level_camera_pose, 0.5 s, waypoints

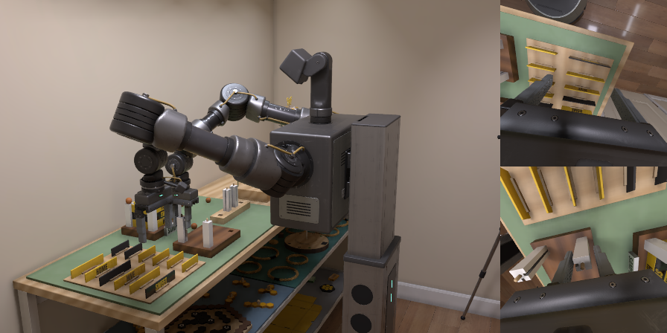R -238 627 1665, -1 100 0, -89 0 46, 38. L -273 547 1397, 0 100 0, -46 0 -89, 110. Base. Camera 727, 0 25 97, 100 2 0
R440657666499600500411500546038 L432637599500600500454500411110 B500500500

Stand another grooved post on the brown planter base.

R442641670499600500411500546038
